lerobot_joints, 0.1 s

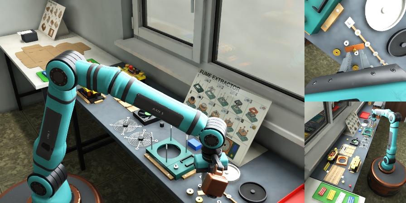R joints 37 15 97 0 68 66, 641 -437 53, 0 0 -100, 98 -22 0, 25. Base. Camera 180 -1197 894, 27 83 -49, 95 -32 -2
{"j1.pos": 37.0, "j2.pos": 15.0, "j3.pos": 96.9, "j4.pos": 0.1, "j5.pos": 67.8, "j6.pos": 65.8, "grip.pos": 23, "forward.pos": 0.0, "left.pos": 0.0, "turn_left.pos": 0.0}

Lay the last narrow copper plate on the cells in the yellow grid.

{"j1.pos": 36.8, "j2.pos": 14.9, "j3.pos": 97.0, "j4.pos": 0.1, "j5.pos": 67.8, "j6.pos": 65.9, "grip.pos": 23, "forward.pos": -0.1, "left.pos": 0.1, "turn_left.pos": 0.0}
